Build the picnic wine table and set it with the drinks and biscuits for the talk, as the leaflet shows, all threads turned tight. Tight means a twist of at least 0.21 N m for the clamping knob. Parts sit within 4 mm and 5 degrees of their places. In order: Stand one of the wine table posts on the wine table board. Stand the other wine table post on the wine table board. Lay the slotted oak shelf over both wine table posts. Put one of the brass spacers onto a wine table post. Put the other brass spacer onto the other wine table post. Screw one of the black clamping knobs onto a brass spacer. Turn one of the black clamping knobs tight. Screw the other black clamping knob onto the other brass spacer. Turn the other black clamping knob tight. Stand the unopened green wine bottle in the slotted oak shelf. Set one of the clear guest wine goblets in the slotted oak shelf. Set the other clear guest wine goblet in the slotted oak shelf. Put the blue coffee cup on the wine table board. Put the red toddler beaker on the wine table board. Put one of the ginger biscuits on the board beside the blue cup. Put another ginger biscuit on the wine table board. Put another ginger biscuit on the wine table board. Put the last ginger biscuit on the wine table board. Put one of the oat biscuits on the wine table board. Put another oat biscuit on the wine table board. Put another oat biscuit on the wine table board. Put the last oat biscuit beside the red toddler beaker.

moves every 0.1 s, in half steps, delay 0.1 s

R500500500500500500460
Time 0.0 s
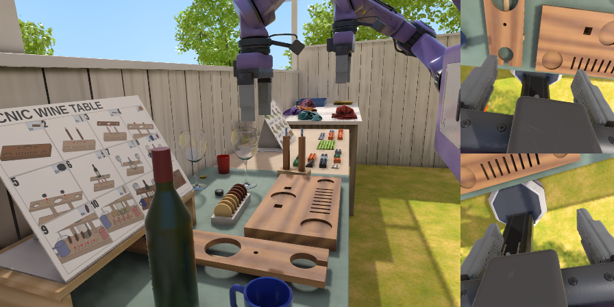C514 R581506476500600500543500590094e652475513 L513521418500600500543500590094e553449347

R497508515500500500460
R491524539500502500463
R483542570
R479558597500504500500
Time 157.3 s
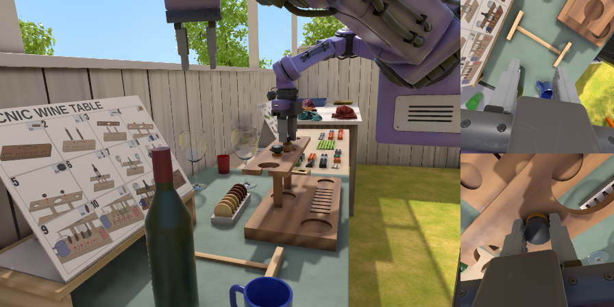C514 R543550490500600500410500456031e607471538 L485494403500598521600500498042e516473321

R499502503500636500500
R502502504500636500500e499462485
R502502504500636500500
R502502504500636500500e496462480
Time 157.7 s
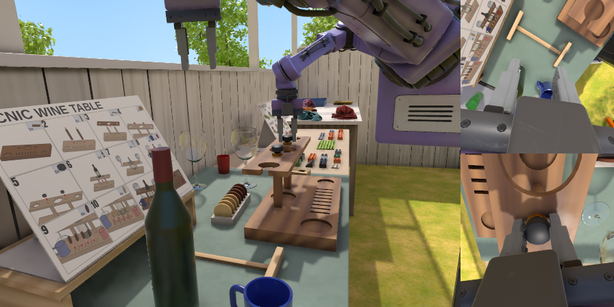C514 R543550490500600500405500533031e606464535 L485494403500598521600500498042e516472321

R502502504499636498500
R502502504499634498500e494460476
R502502504499634498500
R503502501499634498500e490456469
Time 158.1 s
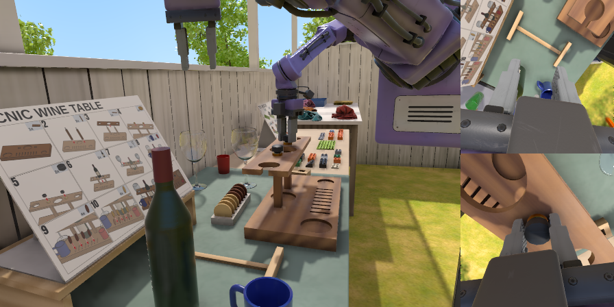C514 R542551490499600500456500590031e605457531 L485494403500598521600500498042e516472321

R503502501499636498500
R503502501499636498500e490454460
R503502501499630498500
R502502499499610498500e490464464
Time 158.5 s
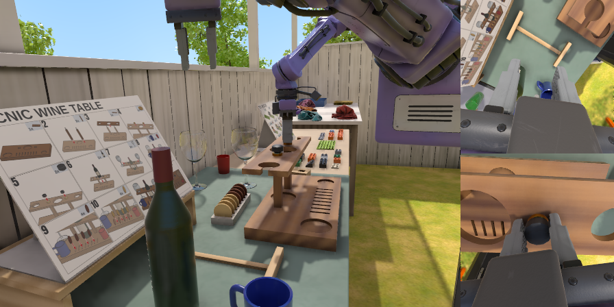C514 R543551490500600500532500595031e604449525 L485494404500598521600500498042e516473321

R502502499499586498500
R502502499499564498500
R502502499500548500500
R502502499500538500500
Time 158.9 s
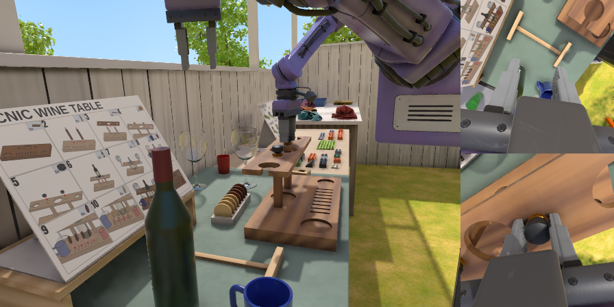C514 R543551490500600500568500573031e602444520 L485494404500598521600500498042e516472321

R502502499500530500500
hold
hold
hold
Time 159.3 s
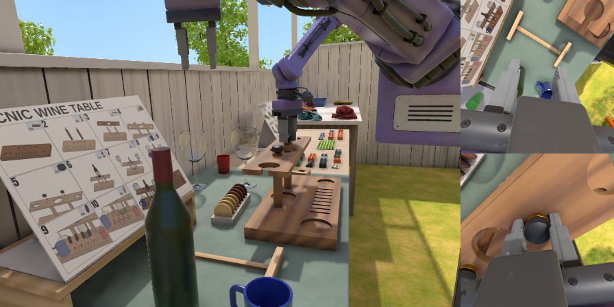C514 R543551490500600500577500564031e602443518 L485494403500598521600500498042e516472321

R500502500500502500513 L500500500500500500518
hold
hold
hold
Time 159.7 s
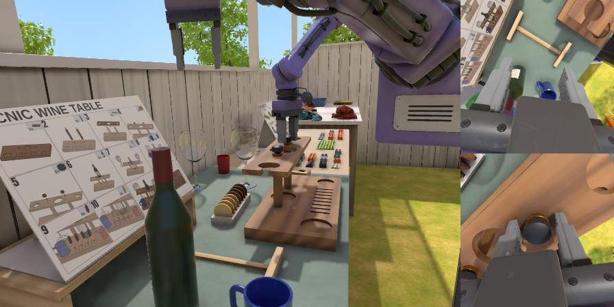C514 R543551490500600500577500563044e602443518 L485494403500598521600500498060e516472321

hold
R500482500 L494508485498500501500
R499458503502496499500e523492506 L487518459496498500500
R498438508502486499500 L476534426493496499500
R493430517501472502500 L468546397491494500500
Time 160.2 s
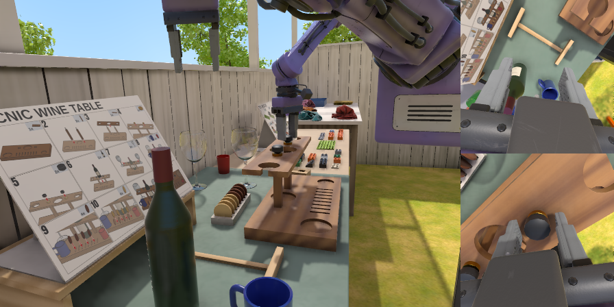C514 R543547491500600500577500564044e603442518 L483496400500598520600500499060e517474320

R493432524502460504500 L461554380488494499500
R491438530502454504500 L460558374487494500500
R491444534502452504500 L460562374481492499500
R492450536502452504500e537516530 L463566375478492501500
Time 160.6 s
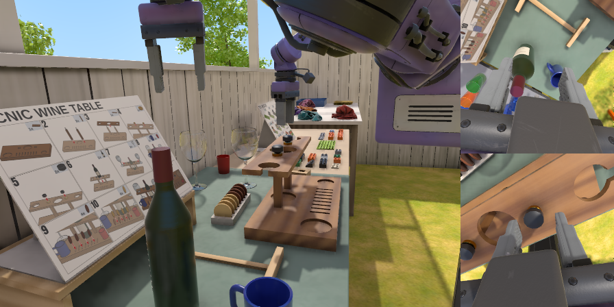C514 R541536494498600501561501580044e611441521 L477505380499599514600500502060e522483312

R494452540502450504500e538520532 L469566392477492499500
R498454542503450505500e540522533 L477562415479492500500
R501456545501450506500 L485546447486494499500
R505460547502452508500 L493526474
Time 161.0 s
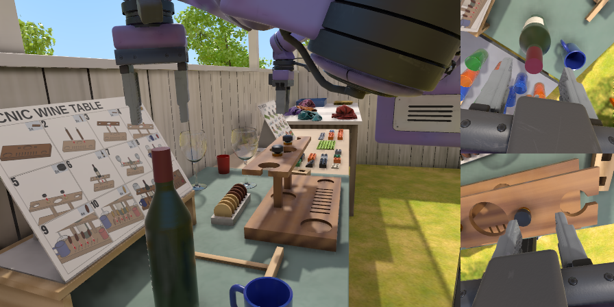C514 R541528501495600501535501594044e617445527 L472516363500600502600500507060e528491308

R510462553500452509500
R517464557500452509500
R525466559500452509500
R534466559500452509500e567548532
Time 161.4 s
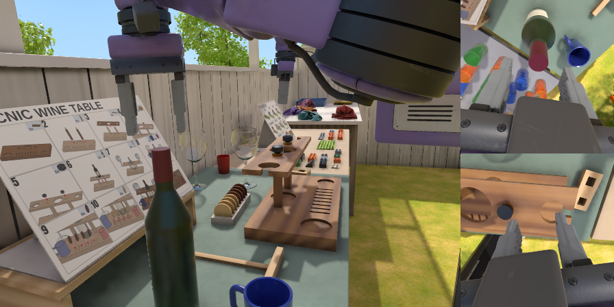C514 R542521510490599499507502600044e626449532 L471518361500600500600500508060e529493307

R541468560502450508500e573554531
R550466559502450508500e578560526
R557468560500452509500
R563468562500452509500
